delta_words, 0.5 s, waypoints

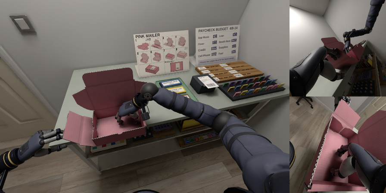R -83 512 336, 1 100 2, -100 1 -1, 52, tips 15 13 124, 24 79 126, 6 81 126, -10 40 66, -21 39 60. L -329 474 220, 67 57 48, -47 82 -32, 52, tips 15 -13 125, 24 -80 125, 6 -80 125, -10 -40 66, -22 -39 59. Base. Head -12 45. Camera 1330, 0 70 71, 100 0 0

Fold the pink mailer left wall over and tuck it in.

R right 5 down 21 near 1 tipnear 1 tipright 3 open 4t500500500i502514500m500494500r500500499l500500500 L right 31 up 41 away 17 tipnear 7 cw 13 tipleft 13 open 1t500500500i499500500m500499500r500500500l500500500 B500500500
